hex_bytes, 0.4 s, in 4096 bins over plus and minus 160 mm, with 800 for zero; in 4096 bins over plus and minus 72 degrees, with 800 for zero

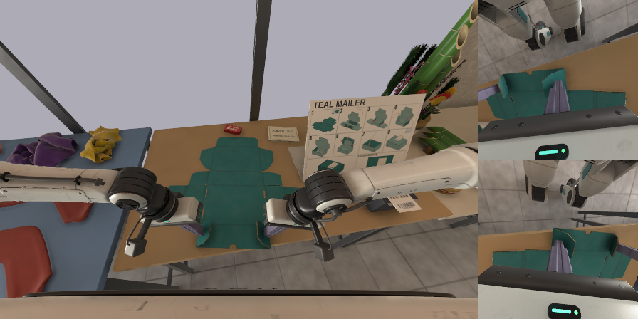R 87 502 140, -26 96 1, -96 -26 2, 0. L -119 501 144, 27 96 -1, -96 27 2, 0. Base. Head 0 50. Camera 542, 0 77 64, 100 0 0

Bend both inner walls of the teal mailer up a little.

7D059F6798977F7802FFF7D7A6A67D76A7FC800FFF800800800800800
